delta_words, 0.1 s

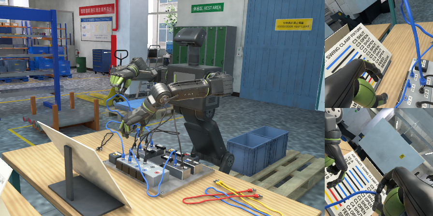R -192 244 1282, -33 85 -40, -30 -50 -81, 0, tips 17 34 107, 20 49 108, 7 45 63, -10 43 56, -22 42 51. L -109 386 1168, -2 97 26, 100 0 7, 35, tips 15 -22 124, 24 -72 125, 7 -72 125, -10 -40 66, -21 -39 59. Base. Camera 612, 1 23 97, 100 -3 0

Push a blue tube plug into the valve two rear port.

R right 0t501507496i501492495m500500500r500500500l500500500 L right 0 open 1t500500500i500499500m500500500r500500500l500500500 B500500500
